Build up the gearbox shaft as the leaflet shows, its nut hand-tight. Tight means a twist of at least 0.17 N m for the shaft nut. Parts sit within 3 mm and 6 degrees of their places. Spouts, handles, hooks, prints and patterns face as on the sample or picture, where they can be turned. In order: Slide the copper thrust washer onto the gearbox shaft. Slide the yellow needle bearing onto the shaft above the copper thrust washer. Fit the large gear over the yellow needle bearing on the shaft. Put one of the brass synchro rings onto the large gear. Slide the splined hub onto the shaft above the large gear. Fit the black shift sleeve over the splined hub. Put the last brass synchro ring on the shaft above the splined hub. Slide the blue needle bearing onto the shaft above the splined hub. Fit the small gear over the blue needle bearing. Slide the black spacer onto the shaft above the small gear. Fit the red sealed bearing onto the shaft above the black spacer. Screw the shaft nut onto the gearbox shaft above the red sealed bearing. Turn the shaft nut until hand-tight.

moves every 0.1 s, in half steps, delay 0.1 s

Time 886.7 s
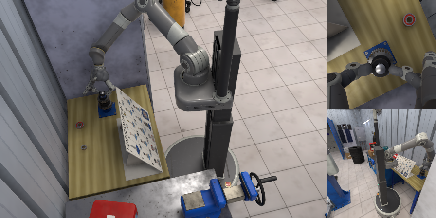C549 R385842578492596474405500530033t500469658i530603673m500525660r470595676e465713611

R500522500e495518509
Re496508503
R500502500
hold
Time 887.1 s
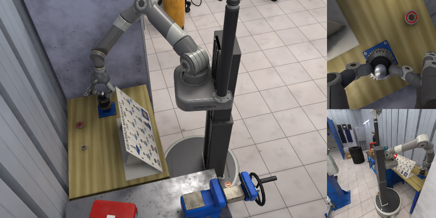C549 R385845578492596474405500531033t500469658i530603673m500525660r470595676e464715613

hold
Rt500504498i500502499m500494498
R500496500t500500499i500501500m500499500
R500492500t500498500m500501500
R500484500t500497500m500503500
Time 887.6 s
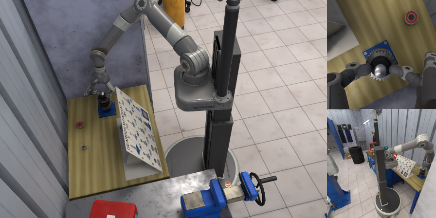C549 R385845578492596474405500531035t500468658i530603673m500526661r470595676e465715612

R499470494500502500500t500496500i500499501m500504499
R494462485500504500500t500494502i500507496m500510502r500510495
R480484462502512498500t500491511i500513491m500517515r500517491
R465514442504522497500t500488515i500515489r500517491
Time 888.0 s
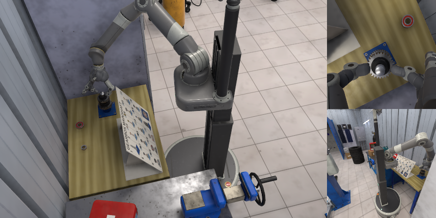C549 R383839574491596475406500535050t500462660i530608670m500535665r470602673e464711609

R444538437506528497500i500513490r500516489
R429544444506532497500t500495507i500509492m500502503r500513490
R420548451504534499500i500507494r500511491
R417550458504536499500t500498501r500508493e434550437
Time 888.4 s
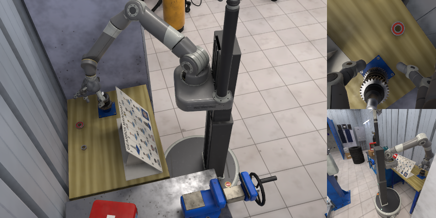C549 R368848562488597480417501556070t500452675i530622660m500545675r470620661e449717595

R423554457504536499500t500502498e438556434
R429556454504536499500i500501499e443554428
R434556451504536499500e449556425
R441554454504534499500e458558431
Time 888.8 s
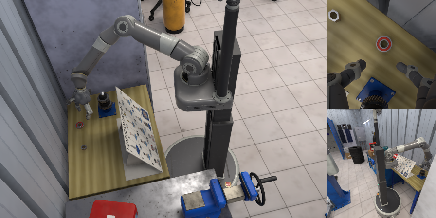C549 R352860552486598486436501577068t500453673i530624657m500545675r470624657e436730580

R457552468504526501500r500501500
R473546482502516502500
R489528494
hold
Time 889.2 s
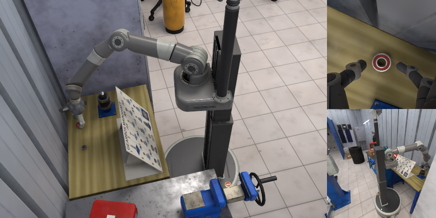C549 R346870547485598490447501585068t500454673i530624657m500545675r470625656e431740572

hold
hold
R500524500t500503496m500496494
R498548500t500505492m500495492
